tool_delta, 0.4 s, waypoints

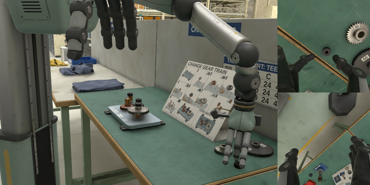R -54 28 402, 0 100 0, 31 0 95, 126, tips 0 -75 145, 23 74 147, 0 74 147, -23 74 147. L 326 393 786, 1 100 0, 47 -1 88, 43, tips 0 31 144, 23 -100 132, 0 -29 146, -23 -102 129. Base. Camera 450, 0 25 97, 100 -2 0

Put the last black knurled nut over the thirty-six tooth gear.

R500500500 L497509525500500500499t500499501i500496497m500501501r500499500 B500500500
